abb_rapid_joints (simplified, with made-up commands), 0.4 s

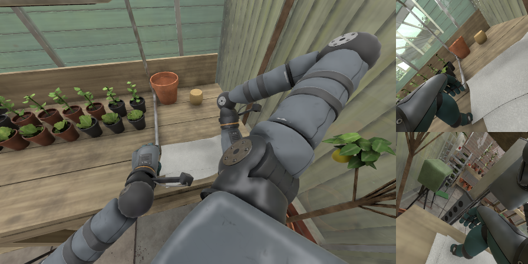R joints 37 119 -73 127 132 -83 -137, 90 -317 34, -14 15 -98, -65 73 20, 53, tips 17 10 125, 21 78 125, 4 78 125, -13 79 121, -28 80 109. L joints 57 3 -85 118 12 -81 57, 335 -181 34, 26 -18 -95, -65 70 -31, 54, tips 14 -10 124, 21 -78 125, 4 -79 125, -12 -79 122, -27 -82 109. Torso joints 689. Camera 93 -69 465, 34 -55 -77, -85 -52 0
T_ROB_R: MoveAbsJ [36.7,119.3,-72.9,127.3,131.6,-83.0,-137.4], v10, fine, tool0;
T_ROB_R: g_MoveTo 52.9;
T_ROB_R: Set_thumb [16.7,9.9,124.8];
T_ROB_R: Set_index [20.8,77.8,125.3];
T_ROB_R: Set_middle [3.7,77.6,125.1];
T_ROB_R: Set_ring [-12.9,78.5,121.4];
T_ROB_R: Set_little [-27.8,80.5,109.3];
T_ROB_L: MoveAbsJ [56.5,3.0,-84.7,117.7,11.5,-80.8,56.8], v10, fine, tool0;
T_ROB_L: g_MoveTo 54.0;
T_ROB_L: Set_thumb [14.3,-9.5,124.4];
T_ROB_L: Set_index [20.8,-78.5,125.5];
T_ROB_L: Set_middle [3.8,-78.5,125.2];
T_ROB_L: Set_ring [-12.4,-79.2,121.8];
T_ROB_L: Set_little [-27.5,-81.7,109.3];
Set_torso [688.5];

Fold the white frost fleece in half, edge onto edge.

T_ROB_R: MoveAbsJ [38.2,120.5,-70.6,123.8,129.0,-79.6,-135.2], v150, fine, tool0;
T_ROB_R: g_MoveTo 53.0;
T_ROB_R: Set_thumb [14.7,12.9,124.8];
T_ROB_R: Set_index [20.8,80.5,125.3];
T_ROB_R: Set_middle [3.8,80.2,125.1];
T_ROB_R: Set_ring [-12.9,81.2,121.4];
T_ROB_R: Set_little [-27.7,83.0,109.2];
T_ROB_L: MoveAbsJ [61.6,-1.4,-78.5,106.7,34.4,-79.9,45.6], v150, fine, tool0;
T_ROB_L: g_MoveTo 52.3;
T_ROB_L: Set_thumb [15.2,-13.6,124.3];
T_ROB_L: Set_index [20.8,-79.8,125.5];
T_ROB_L: Set_middle [3.8,-80.0,125.2];
T_ROB_L: Set_ring [-12.4,-80.7,121.8];
T_ROB_L: Set_little [-27.4,-83.0,109.2];
